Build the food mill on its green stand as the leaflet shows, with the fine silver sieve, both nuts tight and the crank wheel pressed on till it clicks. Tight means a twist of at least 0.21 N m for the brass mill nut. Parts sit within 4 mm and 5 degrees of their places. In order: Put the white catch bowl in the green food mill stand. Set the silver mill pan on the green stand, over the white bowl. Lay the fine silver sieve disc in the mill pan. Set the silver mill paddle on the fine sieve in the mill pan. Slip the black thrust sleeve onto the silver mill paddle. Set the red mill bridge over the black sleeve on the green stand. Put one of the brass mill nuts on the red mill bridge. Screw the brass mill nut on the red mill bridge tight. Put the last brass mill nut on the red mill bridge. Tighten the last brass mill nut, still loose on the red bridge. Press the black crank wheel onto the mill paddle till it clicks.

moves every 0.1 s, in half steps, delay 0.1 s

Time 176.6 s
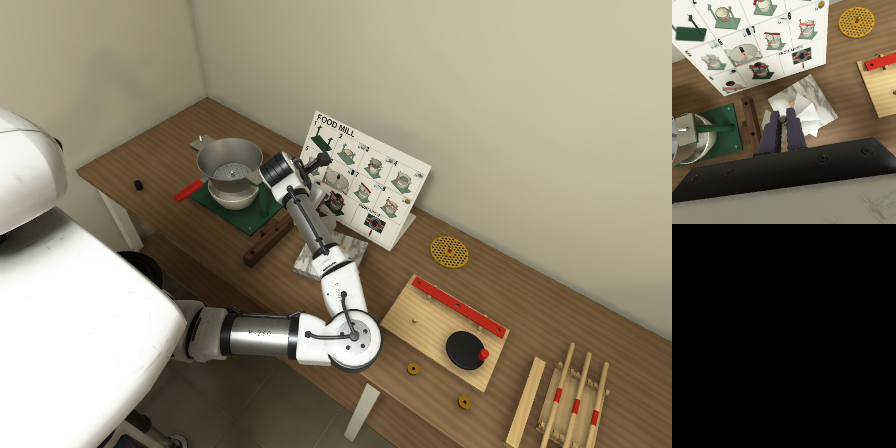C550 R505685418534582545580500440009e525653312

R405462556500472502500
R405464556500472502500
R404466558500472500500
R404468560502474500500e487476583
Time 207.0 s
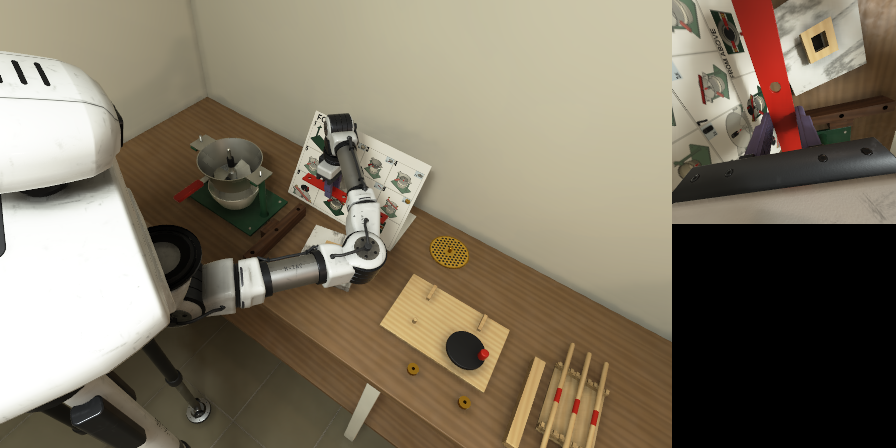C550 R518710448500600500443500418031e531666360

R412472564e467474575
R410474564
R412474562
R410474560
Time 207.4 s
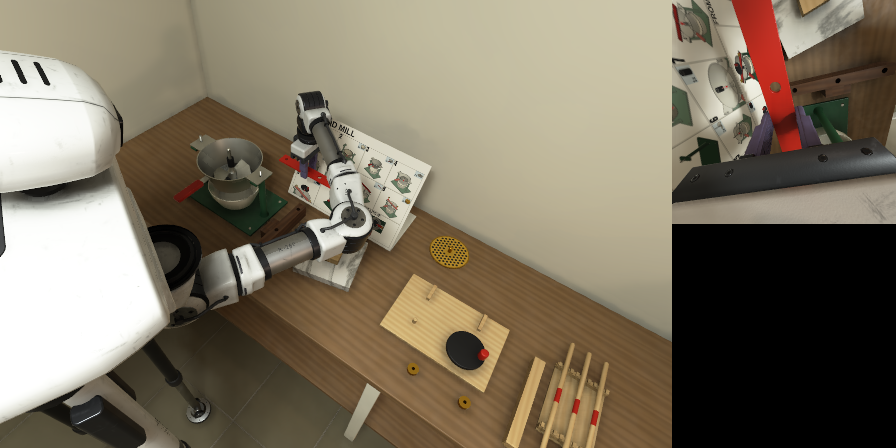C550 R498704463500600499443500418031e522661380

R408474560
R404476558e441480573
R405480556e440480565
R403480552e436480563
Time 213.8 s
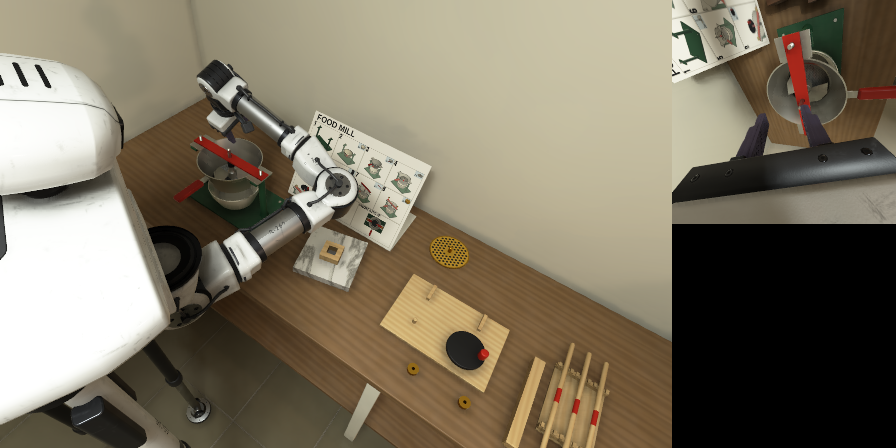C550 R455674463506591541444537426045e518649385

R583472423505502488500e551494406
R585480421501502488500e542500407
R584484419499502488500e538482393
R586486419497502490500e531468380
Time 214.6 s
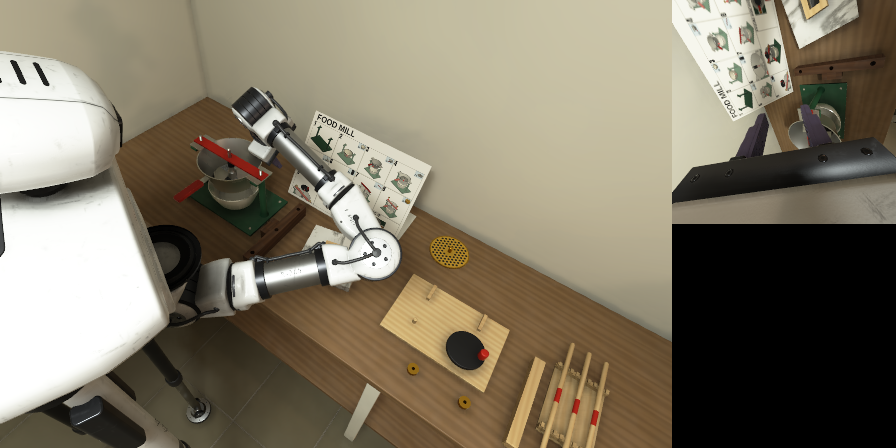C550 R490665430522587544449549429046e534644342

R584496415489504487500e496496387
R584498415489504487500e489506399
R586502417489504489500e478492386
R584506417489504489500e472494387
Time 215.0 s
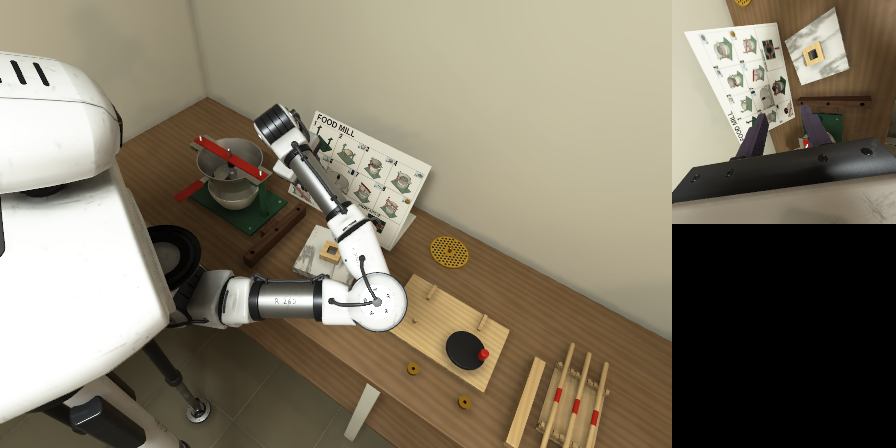C550 R507664413531587538452549427046e534643318

R584510415489504491500e469508397
R584514415489502493500e470528409
R584520417488502495500e469538415
R582524417488502495500e467538425
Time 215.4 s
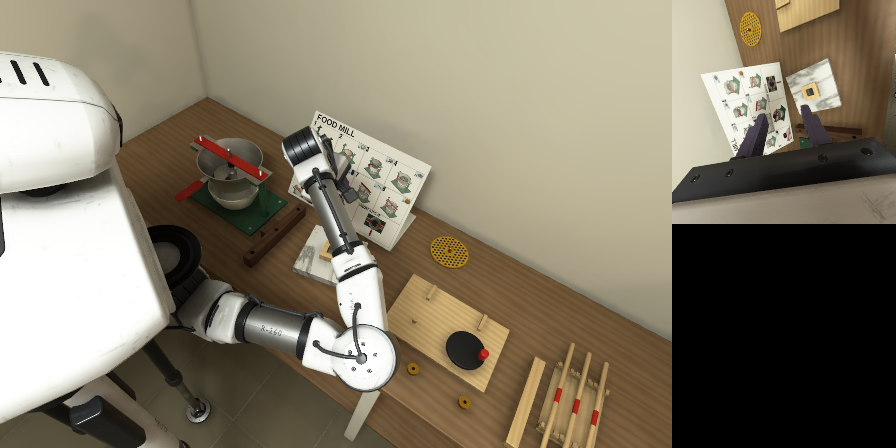C550 R525666396537588531453546425046e528644296

R580530419490502497500e462536428
R578532419490502497500
R577536421490502499500
R575542420490502501500
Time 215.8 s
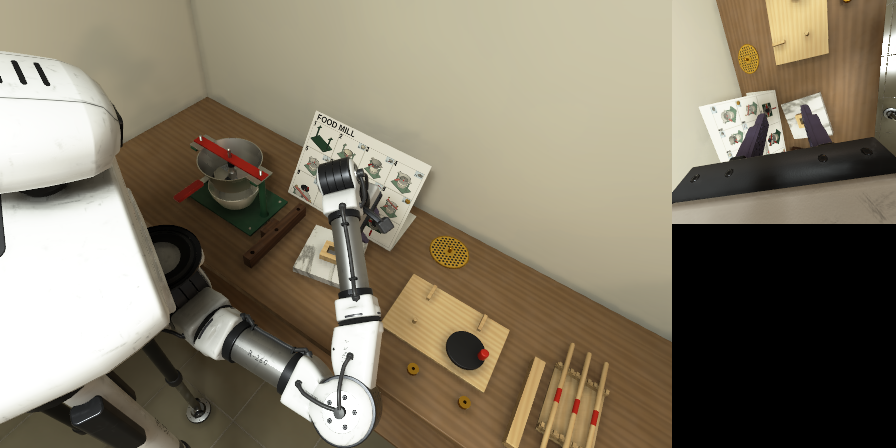C550 R541672379539589524454542422046e520653281

R573546422492502503500e464534455
R573550424491502505500
R571552426491502507500
R571556426491500507500
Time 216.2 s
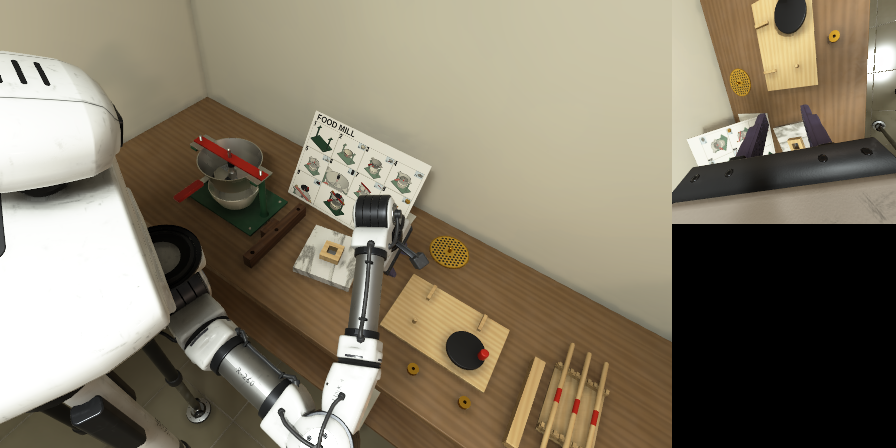C550 R559683361537591518452535420046e512662270

R569560428491500507500e480524482
R567562428491500509500e482518482
R565564429493500509500e489516491
R564566431493502511500
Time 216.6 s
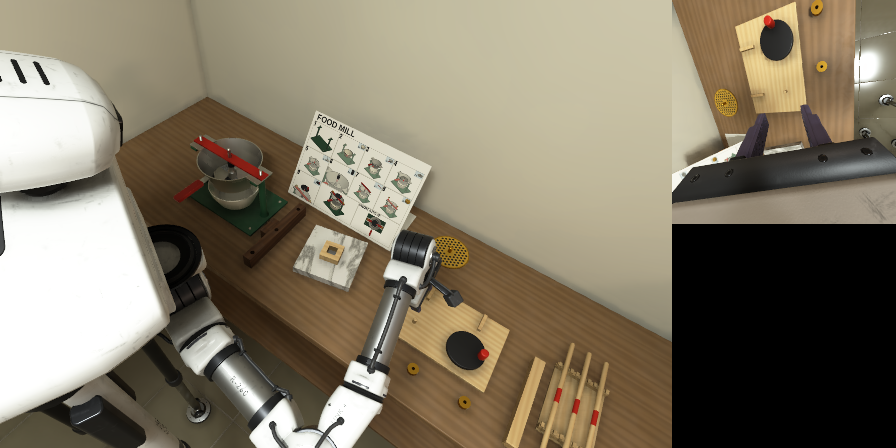C550 R573696346530595512450527418046e508667266

R562568433493502513500
R560572435493500513500
R560574437493500513500
R558576437493500515500e516512520
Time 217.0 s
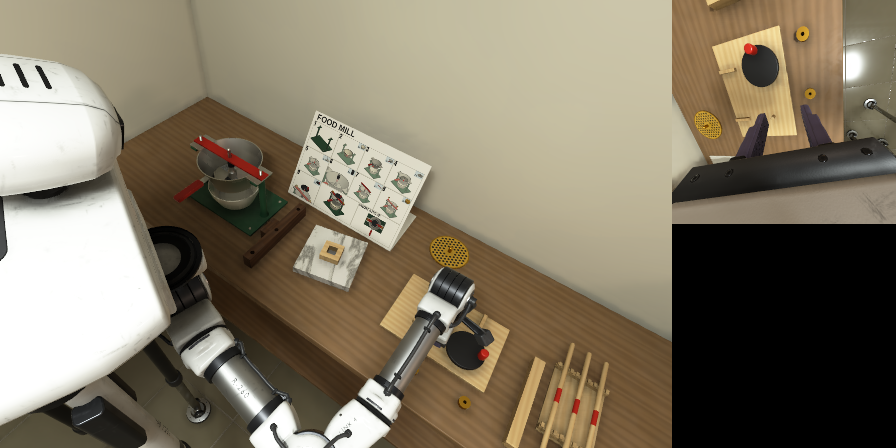C550 R585710332521597507447518417046e509672268

R558576439495500516500e520510524
R556578439495500516500
R553580443495500516500
R551576446495500516500
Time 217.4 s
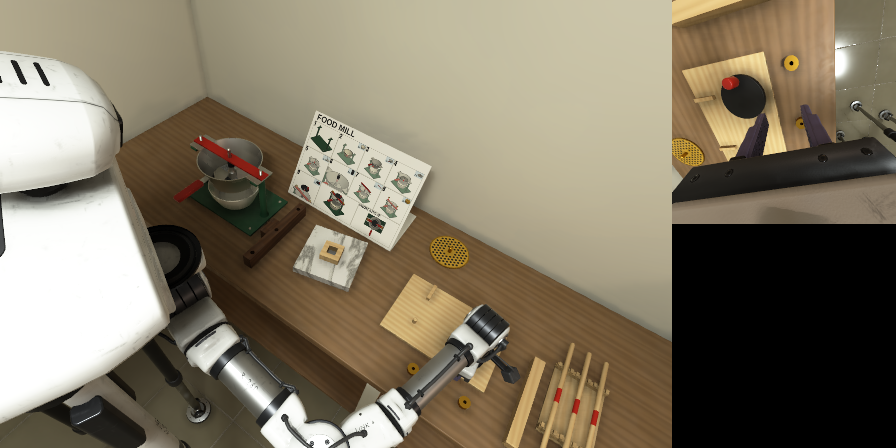C550 R597726319509600503446508416046e514675274

R542562456495500514500
R529544468495500510500
R515522485
R506506497
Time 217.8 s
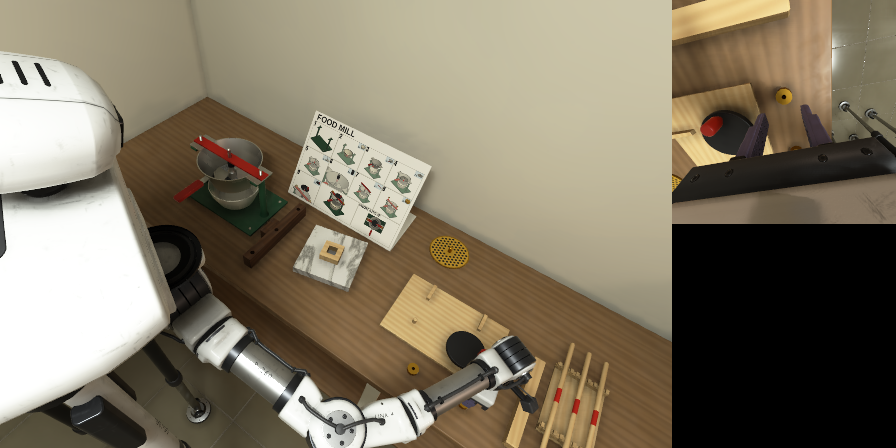C550 R604737311500600500446500416046e519676281

R502498500500500500500
hold
hold
R500516500
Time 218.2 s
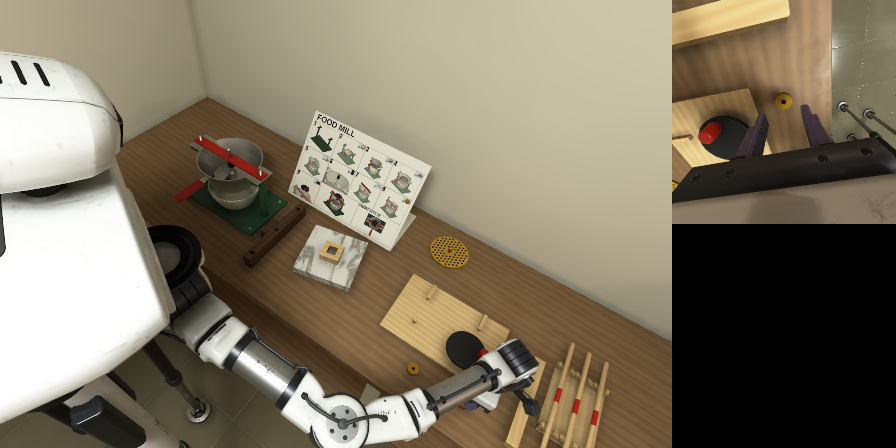C550 R605738311500600500446500416046e520677282

R500532500
R500544502500498500500
R500542502
R500540500
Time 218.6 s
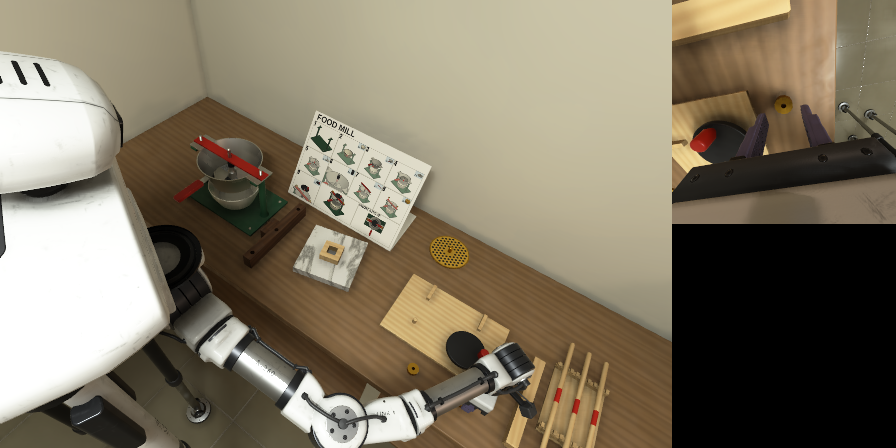C550 R605743311500600500446500416046e520679283

R500534500
R500532500
R500528500
R500518500
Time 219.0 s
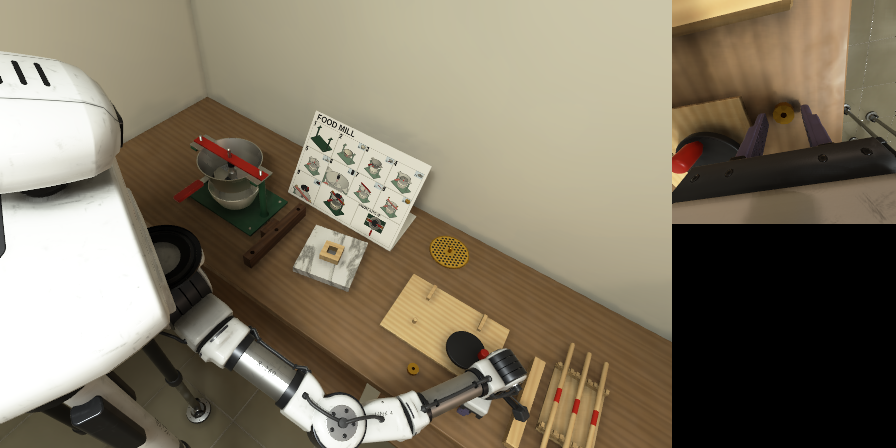C550 R605751311500600500447500415046e519683284

hold
hold
R500500500500500500460
R500500500500500500460
R500500500500500500460
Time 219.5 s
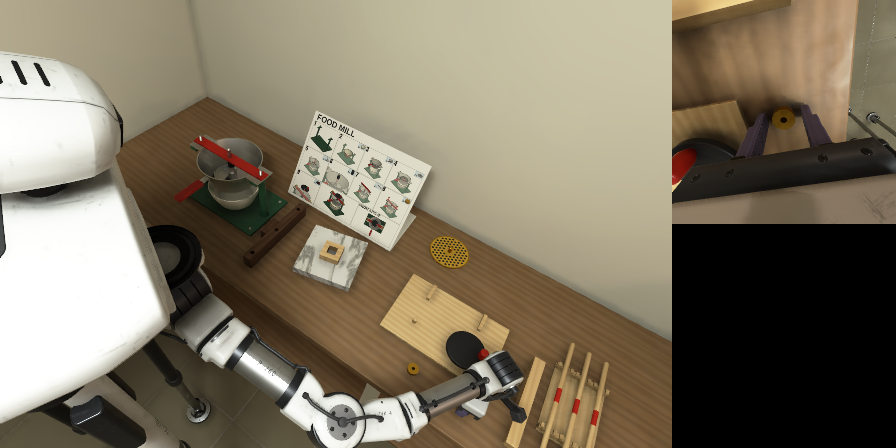C550 R605753311500600500447500415046e519684285

hold
R500500500500500500465
hold
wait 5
R500476500
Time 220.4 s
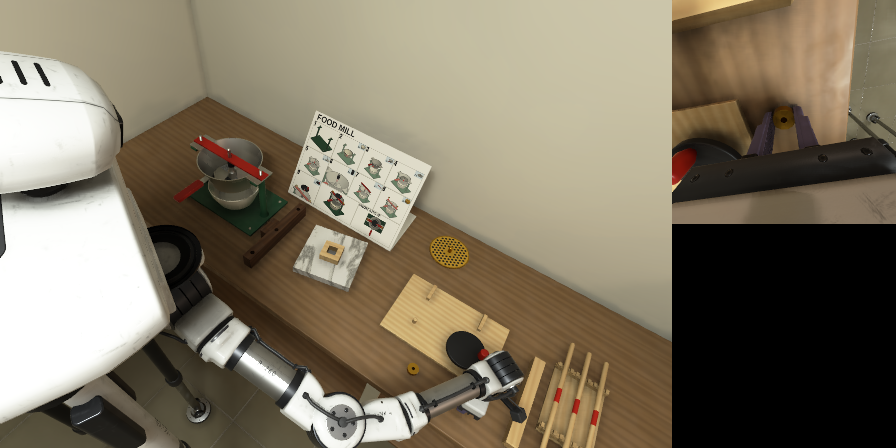C550 R605753311500600500447500415027e519684285

R498452502
R485436515501494494500
R471438534499486488500
R453452554498478482500e462492448
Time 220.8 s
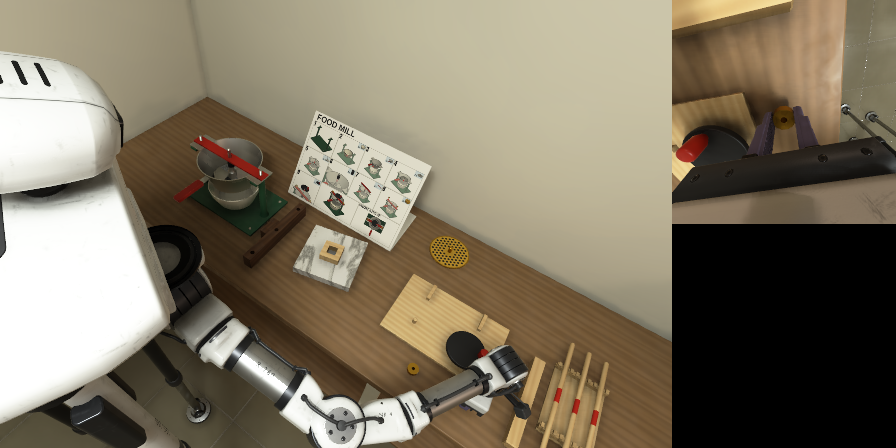C550 R604746312501600500448501415027e518682282

R442468569498472480500e458498450
R435476574500468478500
R435476574500468476500
R433476576500468476500
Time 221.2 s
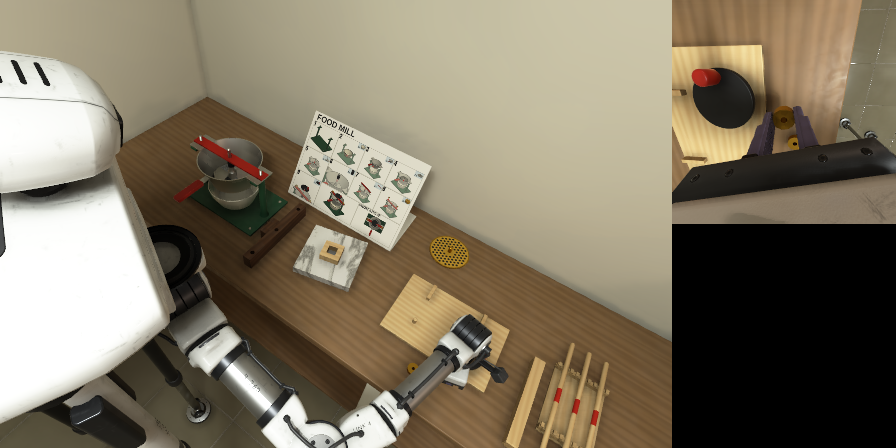C550 R591737327518598501468507406027e508682270

R433476578500468476500
R435476576500468478500
R435476576498468478500e487496487
R435474578498468478500
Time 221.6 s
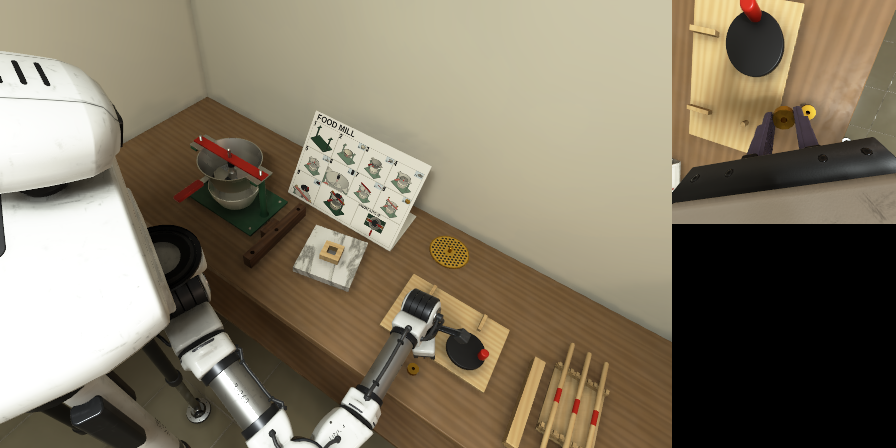C550 R578732342534594507491510401027e504683266

R431474580498468478500
R428474582500466480500
R426474584498466482500
R426474584495466484500
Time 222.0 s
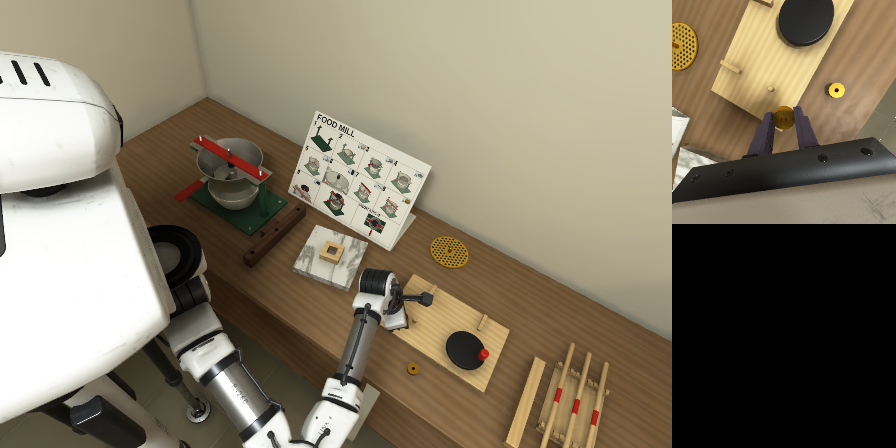C550 R565727357545588514513509401027e504683266

R426474584495464488500
R424474586495464491500
R422474585493464491500
R420474583491464493500
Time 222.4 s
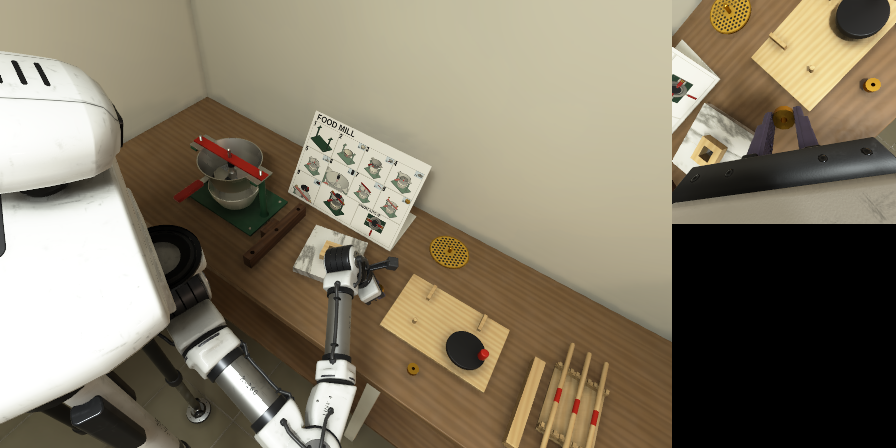C550 R547720376549584524541502409027e513679274

R422474583490464497500
R422474583490466499500
R420476583490466501500
R418476583488464503500
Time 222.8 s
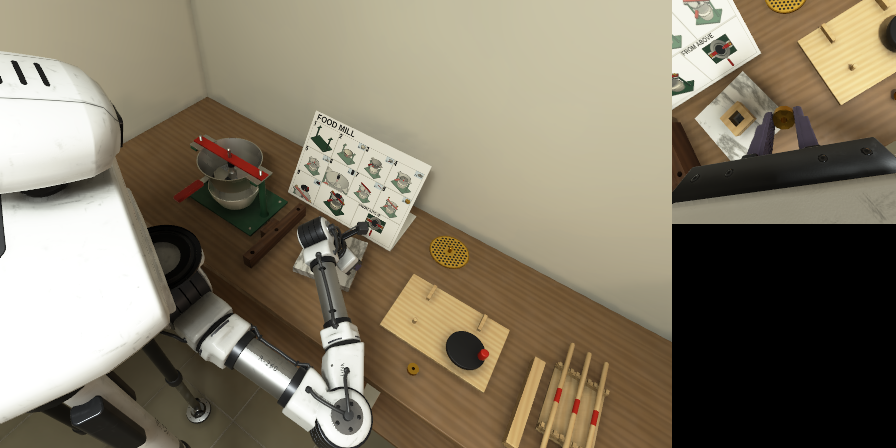C550 R531715393545585529562495422027e525674291

R418476581486464503500
R420476581484464505500
R418476581483466507500
R421476579483466509500
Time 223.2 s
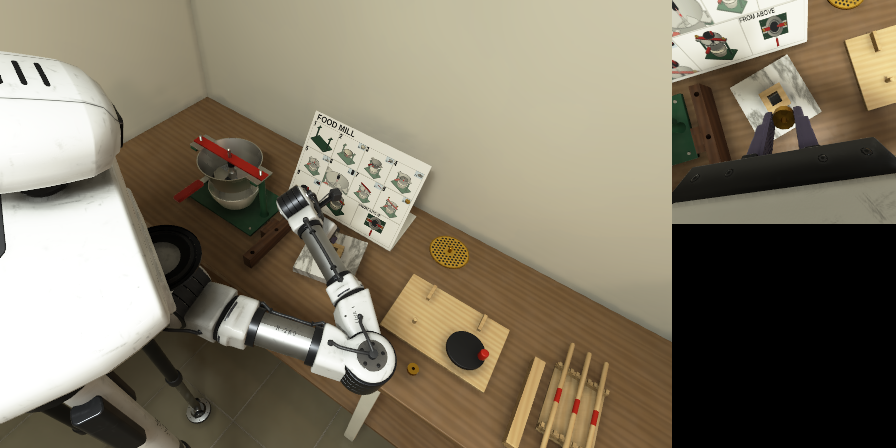C550 R514710410535589530580489441027e534667315

R419478577483466509500
R421478575481466510500
R421476575481468510500
R423476573481468512500
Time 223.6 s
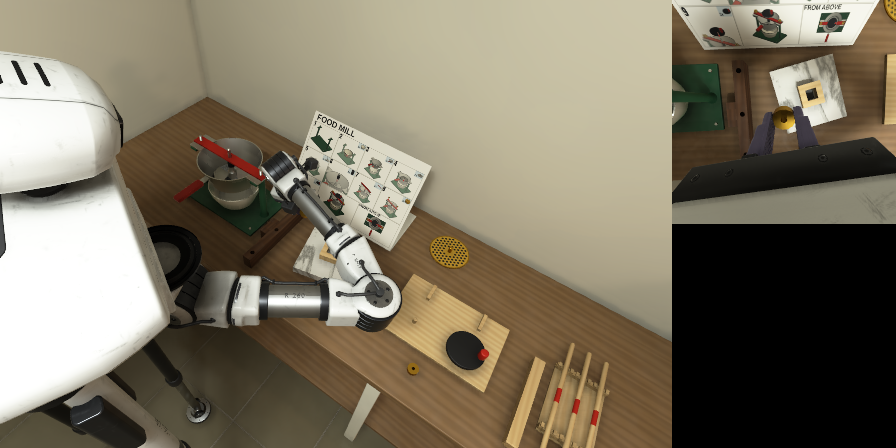C550 R498706426522594524592488463027e536662341

R425478572479468512500
R425478570479468512500
R425478570479470512500
R426478568481470512500
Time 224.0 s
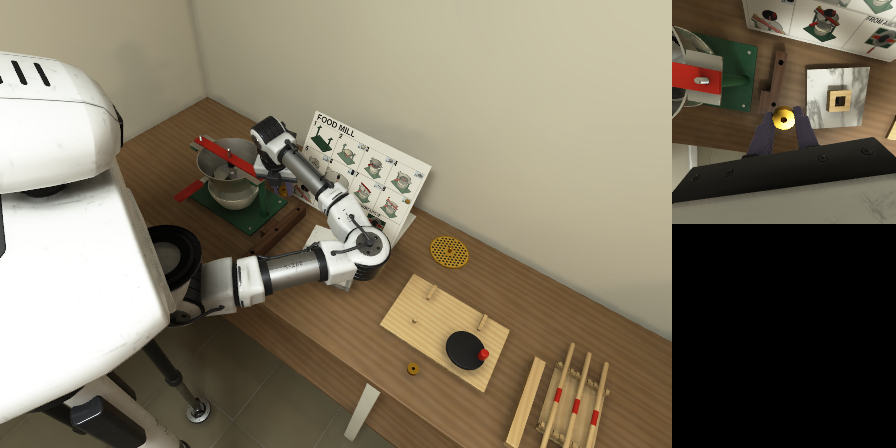C550 R482701440510599513599492487027e530659365

R430478564481470510500e451480600
R443482553485476509500e459466573
R458486538489484507500e467460549
R480492520496492504500e482474524
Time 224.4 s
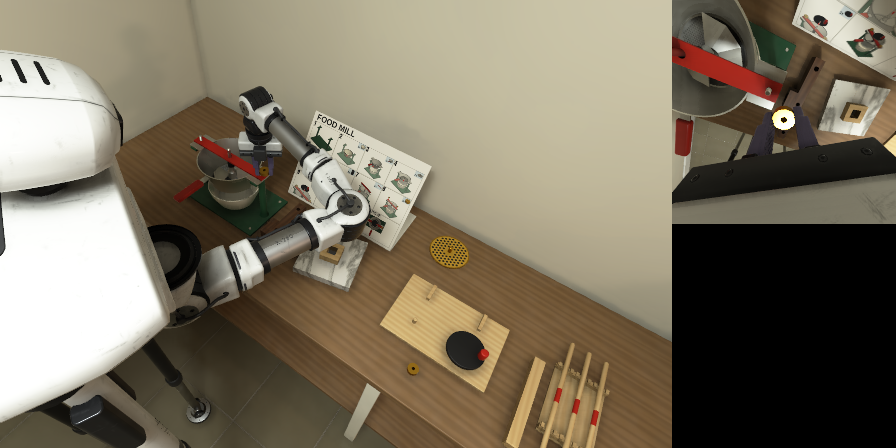C550 R470698451502600502600498505027e522655379

Re493486507
R500500500
R500500498500500500500
R500500502
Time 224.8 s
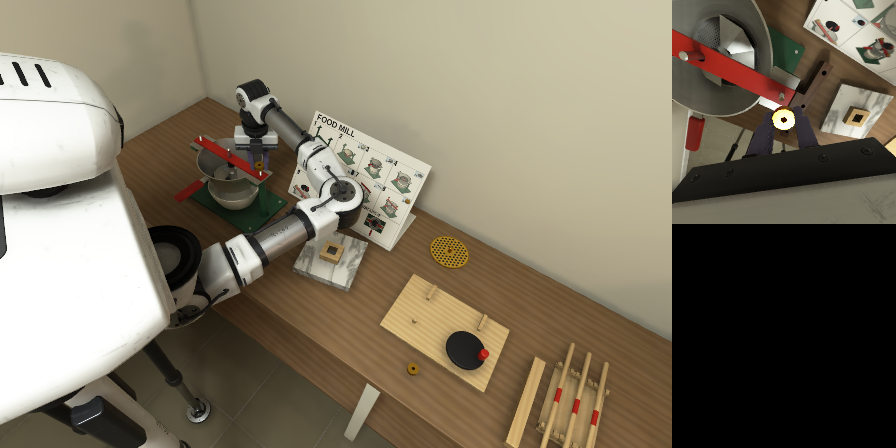C550 R467697454500600500600500508027e520651382

R501504512
R500508520
R500514520
R499518512
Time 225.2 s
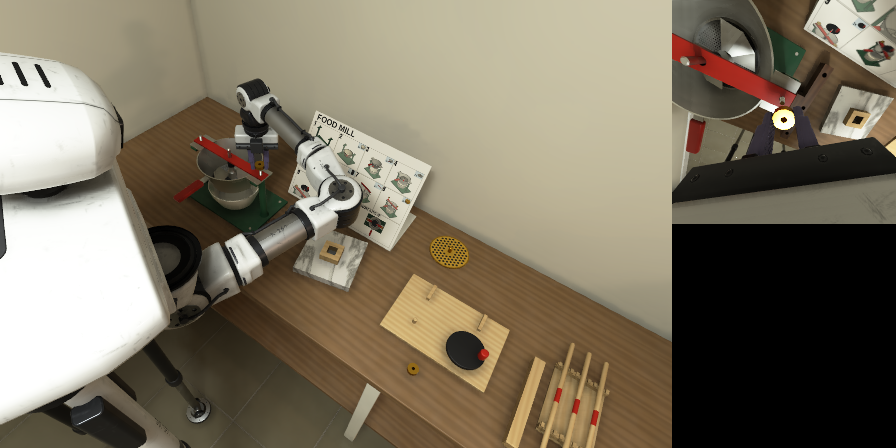C550 R467698456500600500600500508027e519652384

R499512506
R500504502
hold
hold
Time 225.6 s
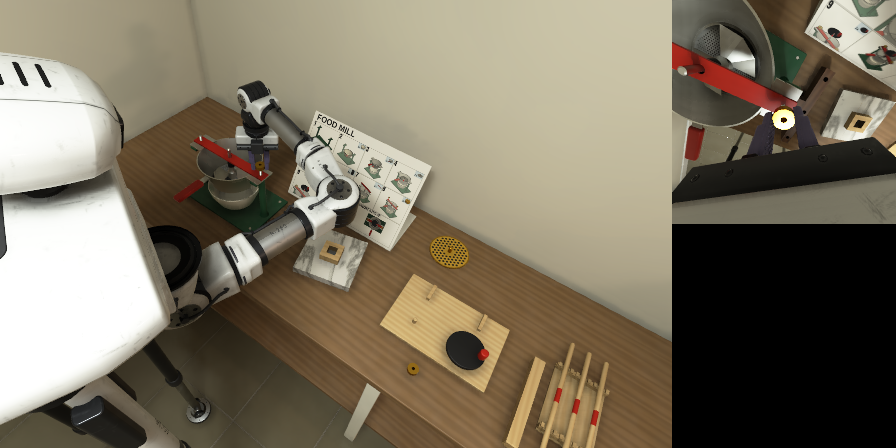C550 R467700458500600500600500508027e519653385

R500502500
R500506500
R500508500
R500510500
R500510500
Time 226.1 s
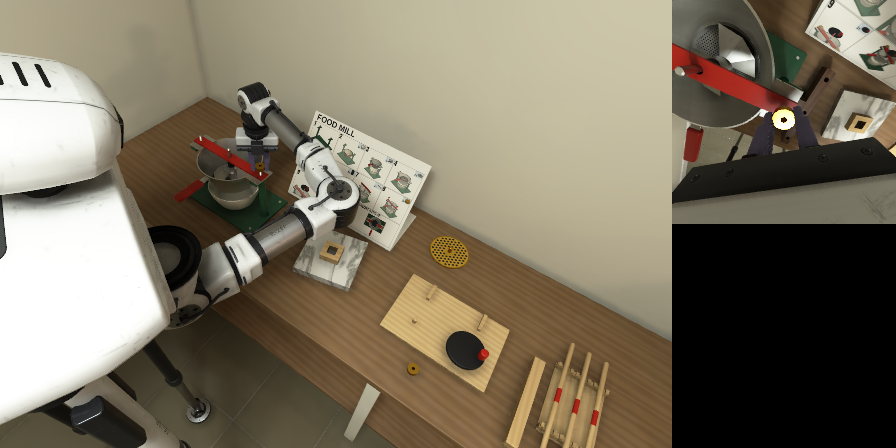C550 R467701458500600500600500508027e519654385

R500510500
R500508500
R500508500
R500510500
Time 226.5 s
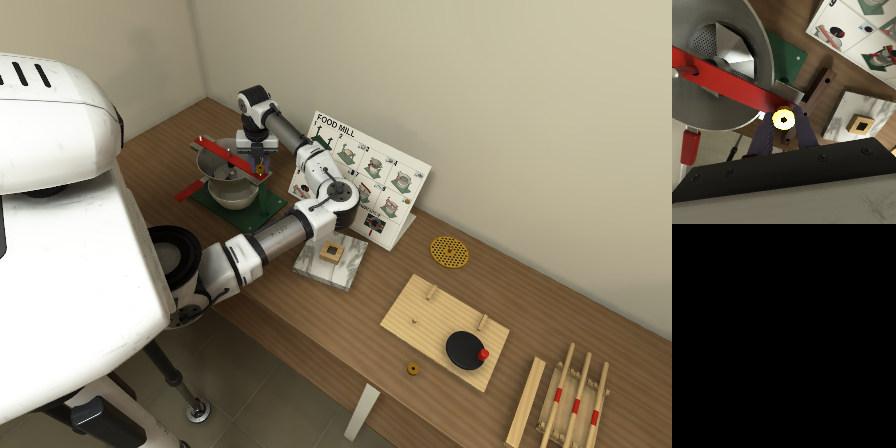C550 R467703458500600500600500508027e519655385

R500510498
hold
R502502500
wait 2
R500502500500546500500e502492496
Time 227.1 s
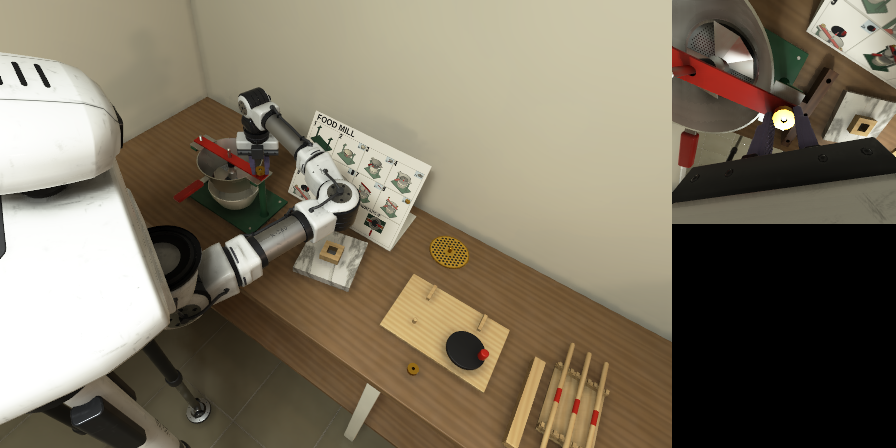C550 R467704458500600500600500508027e519656385

R502502500500590500500
R502502500500614500500
R502502500500616500500e502496496
R502502500500616500500
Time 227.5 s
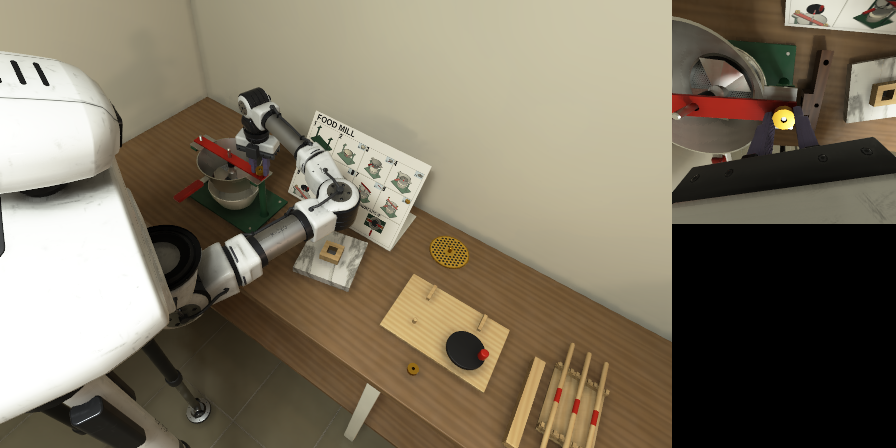C550 R467704458500600500587500450027e519655384

R502502500500616498500e502492496
R502502500500616498500
R502502500500616500500e500488498
R502502500500616500500
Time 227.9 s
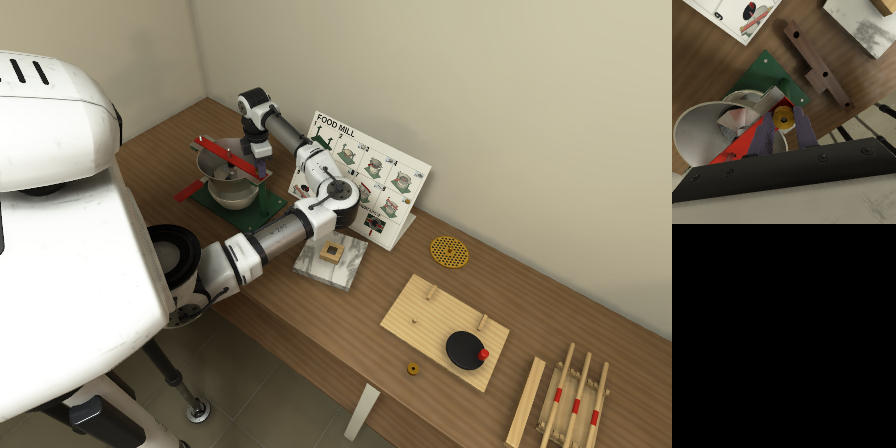C550 R467704458500600500533500406027e519654384

R502504498500616498500
R502504498500616500500e502494496
R502504498500614500500
R502504498500616500500e500488498
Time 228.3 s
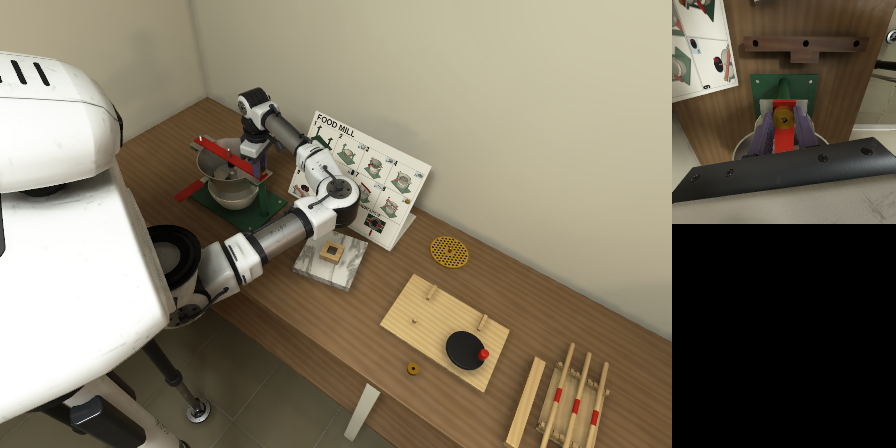C550 R467705458500600500445500417027e519652384

R502504498500616500500
R502504498498616500500e500492498
R502504498498614500500
R500504498500616500500e500490498
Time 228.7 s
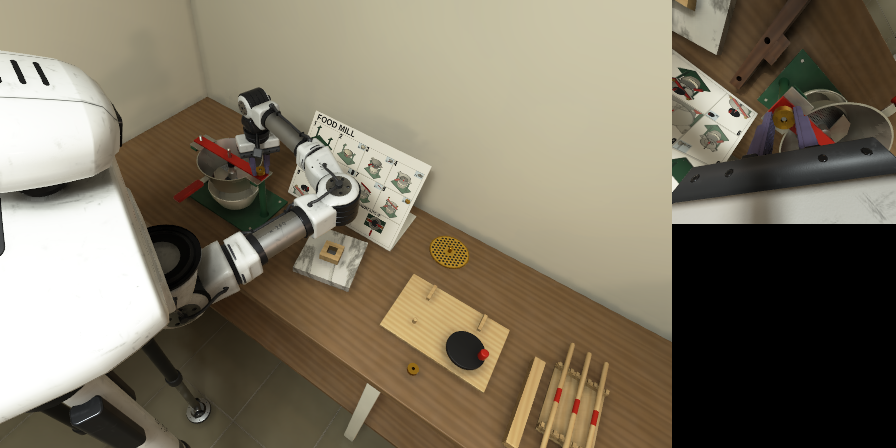C550 R467705458500600500401500483027e519650384

R500504498500616500500
R500504498500616500500e500484496
R500504498500614500500
R500504498500614500500e500486496
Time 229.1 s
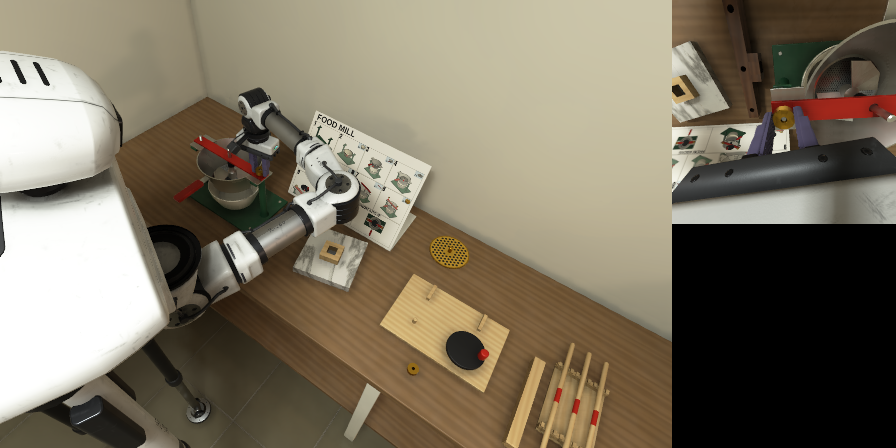C550 R467705458500600500414500552027e519648384

R500504498500616500500
R500504498500616500500e498488500
R500504498500616500500
R500504498500614500500e498484498
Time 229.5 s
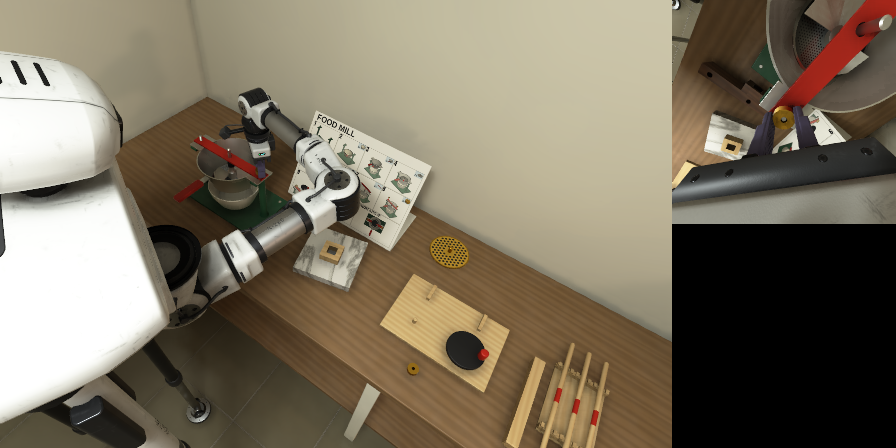C550 R467705458500600500489500599027e518645384

R500504500500608502515
R500504500500570500508
R500504500500528500500
hold
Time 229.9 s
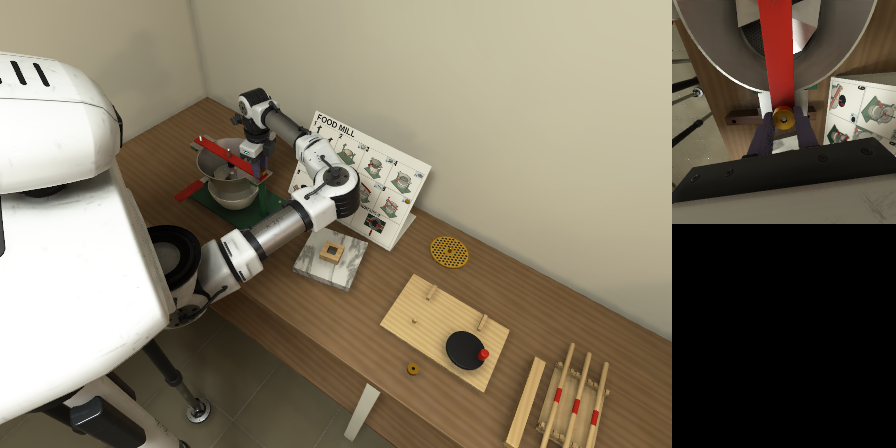C550 R467705458500600500547500588027e518643383

R500504500500500500500
hold
R498498500500492500500
R500498500500456500500e500500500
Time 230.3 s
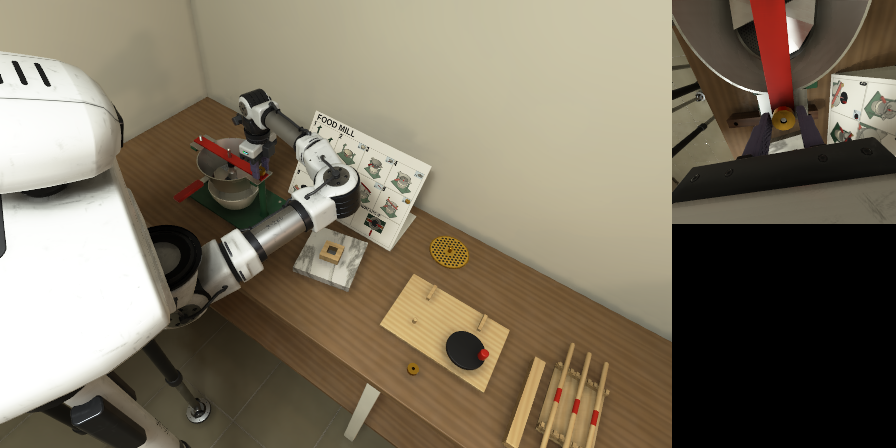C550 R467705458500600500549500587035e518643383

R500500500500416500500
R500500500500394500500e502510500
R500500500500390500500
R500500500500390500500e502512500
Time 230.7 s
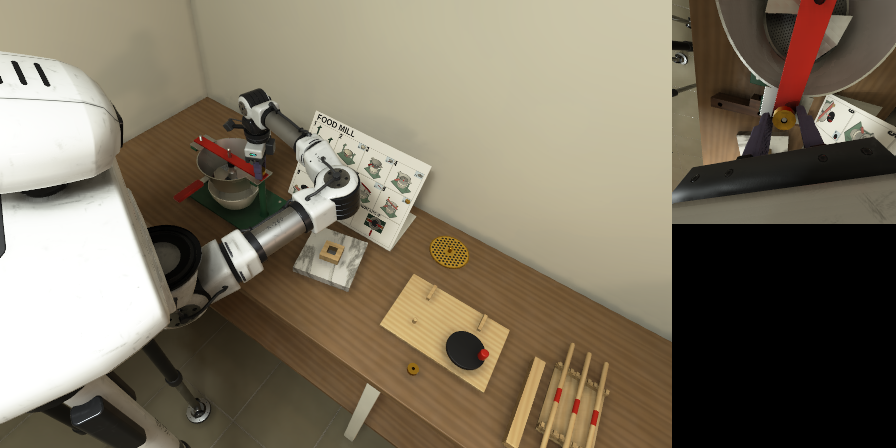C550 R467705458500600500492500600035e518645383

R500502500500390500500
R500500500500390500500e502512500
R500500500500390500500
R500500500500390500500e500508502
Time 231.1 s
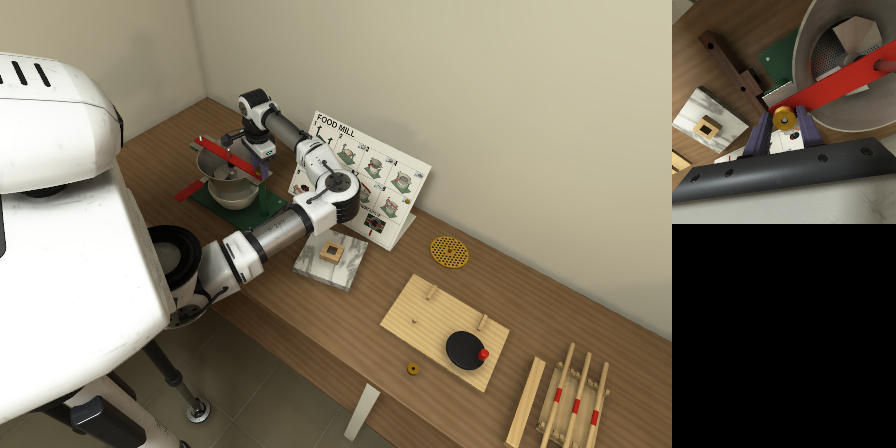C550 R467705458500600500424500565035e519648384

R500500500500388500500
R500500500500388500500e500508502
R500500500500390500500
R500500500500390498500e500508502
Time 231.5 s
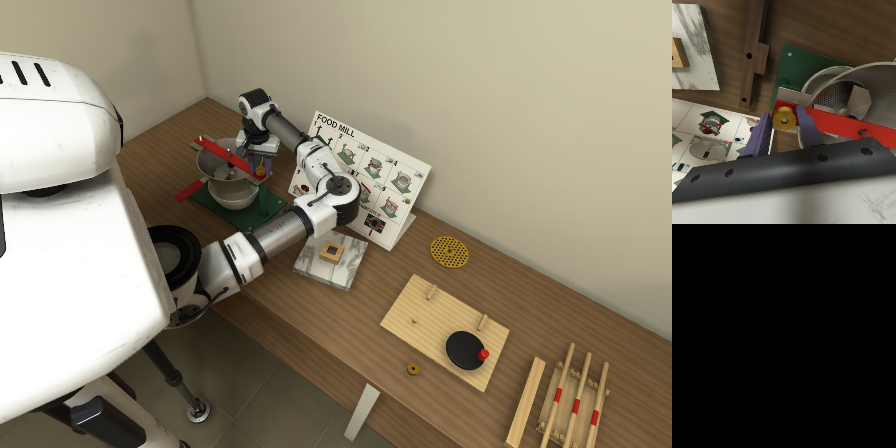C550 R467705458500600500400500502035e519650384

R500500500500390500500e498506504
R500500500500390500500
R500500500500390500500e500504500
R500500500500388500500
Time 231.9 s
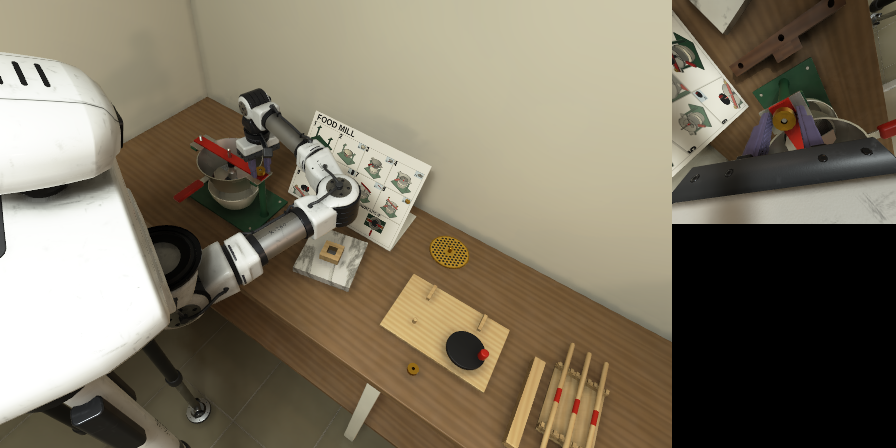C550 R467705458500600500428500431035e519652384

R500500500500388498500
R500500500500390500500e502506498
R500500500500390500500
R502500500500390500500e500500500
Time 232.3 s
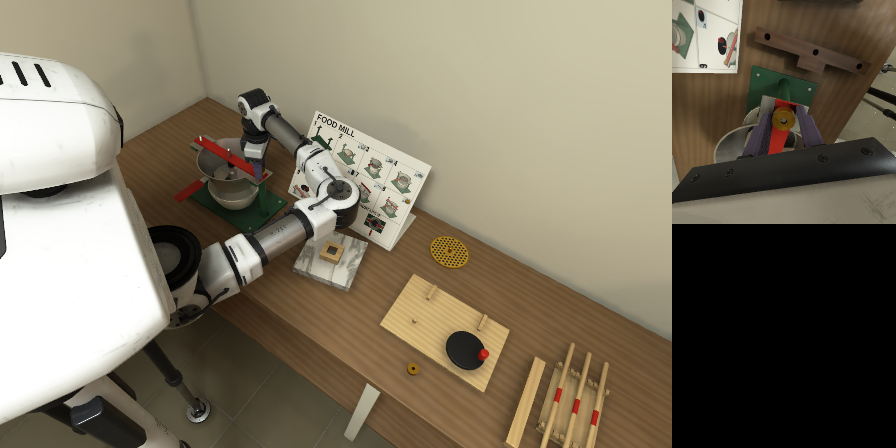C550 R467705458500600500498500400035e519653384

R500502500500390500500
R500500500500390500500
R500500500500396500500e500504500
R500500500500432500500
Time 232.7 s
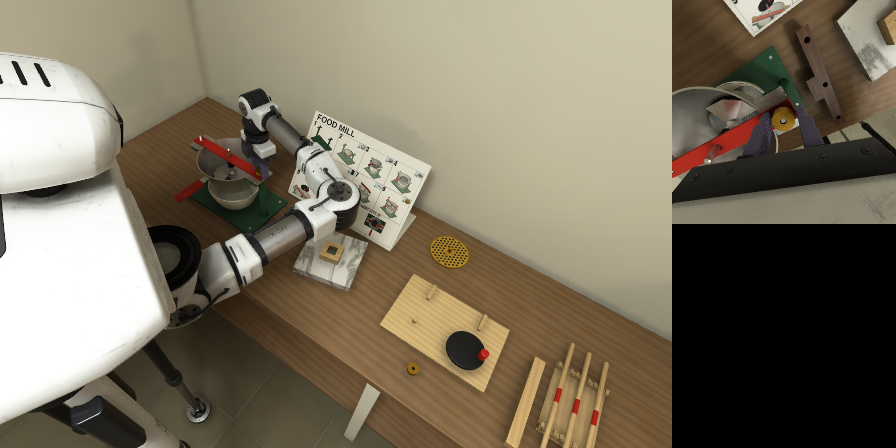C550 R467705458500600500576500435035e519655384

hold
R500500500500496500500
R500500500500500500465
hold
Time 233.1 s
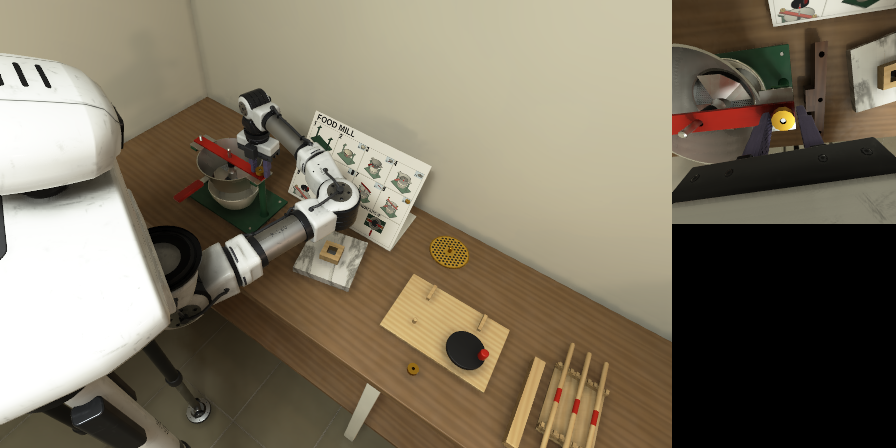C550 R467705458500600500588500452035e519655384

hold
hold
hold
hold
R502500500500508500500
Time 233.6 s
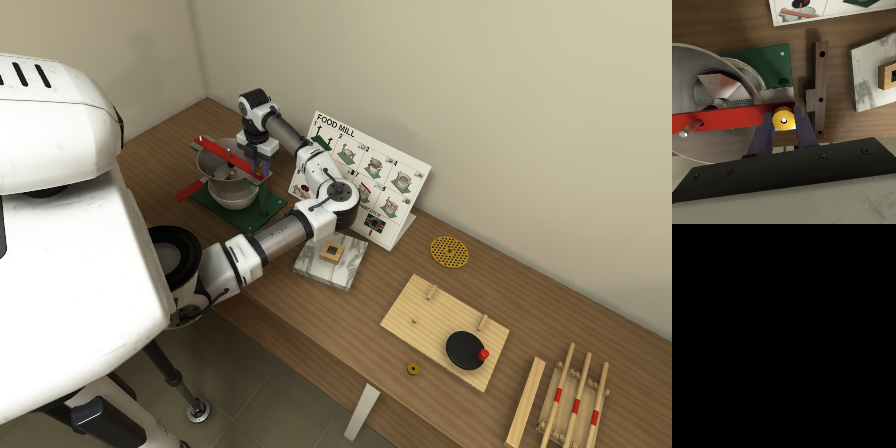C550 R467705458500600500588500452027e519655384

R502500500500544500500
R502500500500584498500e500496500
R502500500500606498500
R502500500500612500500e502490496
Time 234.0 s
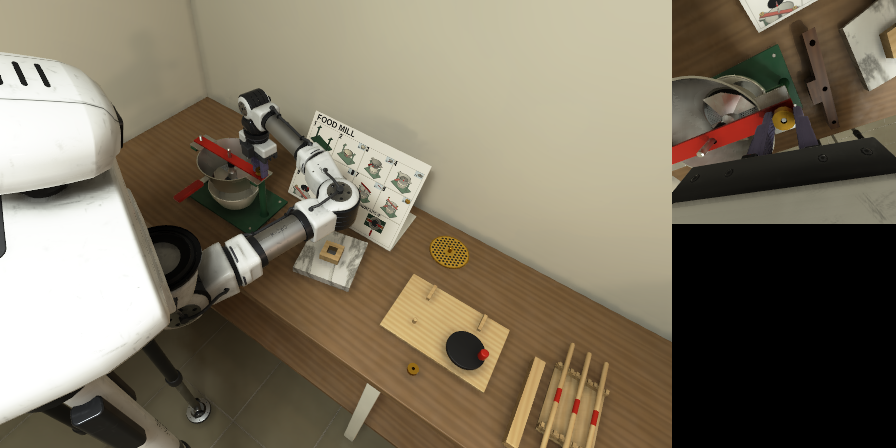C550 R467705458500600500563500422027e519655384

R502500498500612500500
R502500498500610498500
R502500498500610498500e498492502
R502500498500612500500
